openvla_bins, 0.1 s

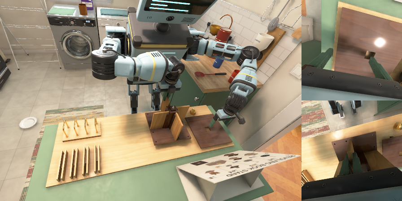R 85 -12 808, -13 70 70, 96 -9 26, 7. L 426 148 899, -13 70 70, -96 9 -27, 104. Base. Camera 749, 13 -70 -70

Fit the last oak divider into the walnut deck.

128 131 131 128 128 128 1 128 128 128 128 128 128 241 128 128 128
